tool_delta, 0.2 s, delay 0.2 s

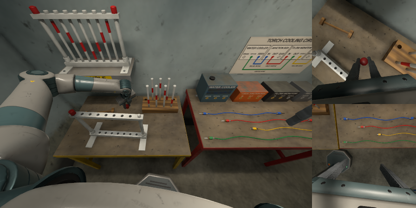R 583 346 194, 0 100 0, 99 0 -15, 128. L -232 642 524, -20 95 23, 73 -1 68, 29. Base. Camera 827, 0 76 65, 100 0 0

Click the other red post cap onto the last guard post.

R500500500 L458501382501499500471 B500500500
